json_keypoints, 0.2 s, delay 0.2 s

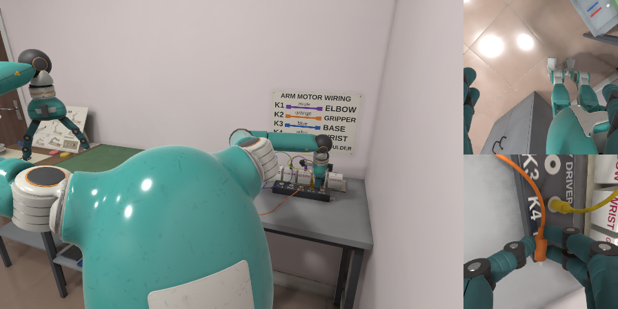R 267 -675 894, 26 -28 -92, 61 -69 38, 6, tips 0 -12 145, 12 10 146, -12 11 146. L 366 244 1180, 0 0 -100, 0 -100 0, 126, tips 0 75 145, 12 -74 147, -12 -74 147. Base. Camera -541 104 1453, 85 -39 -36, -42 -91 -1
{"right": {"points": [235.6, -641.3, 1004.9, 258.9, -666.0, 889.0, 274.7, -683.9, 898.9], "thumb": [0.0, -12.4, 144.8], "index": [11.5, 10.1, 145.6], "middle": [-11.5, 11.0, 145.6]}, "left": {"points": [365.3, 244.4, 1299.9, 365.7, 170.9, 1180.2, 365.7, 317.0, 1179.6], "thumb": [0.0, 75.1, 145.4], "index": [11.5, -74.0, 146.6], "middle": [-11.5, -74.0, 146.5]}, "base": [0.0, 0.0, 0.000]}

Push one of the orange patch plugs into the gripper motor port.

{"right": {"points": [238.0, -642.1, 1025.1, 264.3, -678.2, 913.3, 271.6, -694.6, 922.1], "thumb": [0.0, 3.6, 136.8], "index": [11.5, -1.8, 140.5], "middle": [-11.5, -1.0, 140.6]}, "left": {"points": [365.6, 244.1, 1299.3, 365.9, 170.6, 1179.6, 365.9, 316.7, 1179.1]}, "base": [-0.1, -0.2, -0.001]}
